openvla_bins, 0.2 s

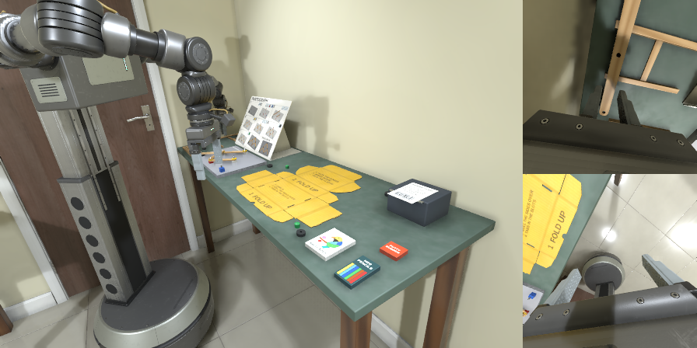R -142 -20 768, 10 92 38, -24 39 -89, 110. L -246 -271 1817, 10 92 38, 51 28 -81, 29. Base. Camera 1261, -10 -92 -38

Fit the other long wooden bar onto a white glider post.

128 128 128 128 128 128 255 129 138 132 128 128 128 67 128 128 128
